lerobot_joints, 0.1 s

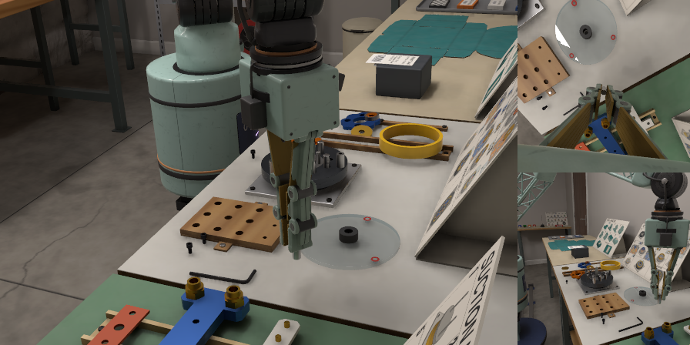R joints 55 54 58 0 67 -107, 607 -827 913, 1 -1 -100, 78 -62 1, 10. Torso joints 11. Base. Camera 934 -1604 1413, -39 81 -43, 91 41 -6
{"j1.pos": 55.2, "j2.pos": 53.8, "j3.pos": 58.3, "j4.pos": 0.2, "j5.pos": 67.2, "j6.pos": -106.9, "grip.pos": 6, "t1.pos": 11.1, "forward.pos": 0.0, "left.pos": 0.0, "turn_left.pos": 0.0}

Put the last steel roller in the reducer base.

{"j1.pos": 54.0, "j2.pos": 48.7, "j3.pos": 65.9, "j4.pos": -0.1, "j5.pos": 65.1, "j6.pos": -107.6, "grip.pos": 0, "t1.pos": 11.1, "forward.pos": 0.0, "left.pos": -0.1, "turn_left.pos": 0.0}
